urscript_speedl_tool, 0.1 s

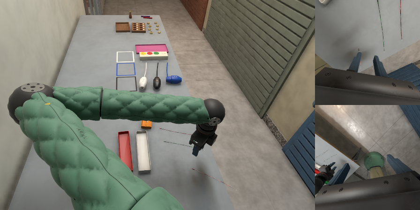R 543 380 407, 0 100 0, 89 0 -45, 110. L 193 659 453, 0 100 1, 64 0 77, 36. Camera 751, 3 69 73, 100 -5 0

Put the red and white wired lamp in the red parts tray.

speedl(in_tool([0.000, 0.000, 0.000, 0.00, 0.00, 0.00]), a=5) # right
rq_move(0) # right
speedl(in_tool([-0.182, -0.051, -0.005, -0.06, 0.04, -0.55]), a=5) # left
rq_move(171) # left
